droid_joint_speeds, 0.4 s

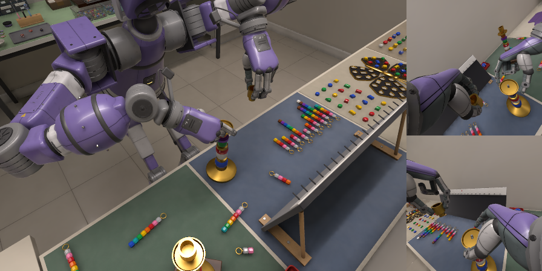R joints 110 55 -69 129 73 -50 81, 462 -8 208, -15 69 -71, 98 21 0, 38, tips 16 12 125, 15 85 125, 6 45 63, -10 43 56. L joints 150 49 -87 122 87 -80 58, 468 97 277, 0 0 -100, -95 30 0, 22, tips 15 -28 124, 23 -65 125, 6 -64 125, -11 -43 56. Torso joints 342. Base. Camera 797 -315 666, -54 40 -74, 62 78 -3

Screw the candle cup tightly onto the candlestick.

[-0.11, 0.30, -0.07, -0.05, 0.20, 0.23, -0.38, 0.55, 0.000, 0.000, 0.000, 0.000, -0.003, 0.000, 0.000, -0.002, 0.018, 0.000, -0.002, 0.013, 0.18, -0.64, -0.22, -0.14, -0.05, -0.70, 1.63, 0.93, 0.000, 0.000, 0.000, 0.000, 0.000, 0.000, 0.000, 0.000, 0.000, 0.000, 0.000, 0.000, -0.002, 0.000, 0.000, 0.000]
